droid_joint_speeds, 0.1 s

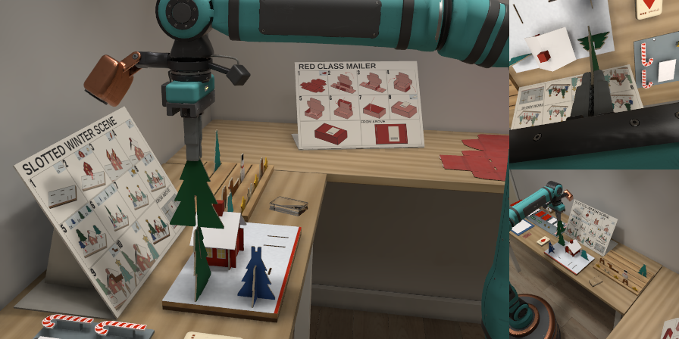R joints -20 -5 93 0 92 6, 572 189 272, 0 0 -100, -25 97 0, 3. Base. Camera 104 933 548, 41 -85 -33, -90 -43 0

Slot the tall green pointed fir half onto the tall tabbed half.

[0.00, 0.00, 0.04, 0.00, -0.04, 0.00, 1.00, 0.000, 0.000, 0.00]
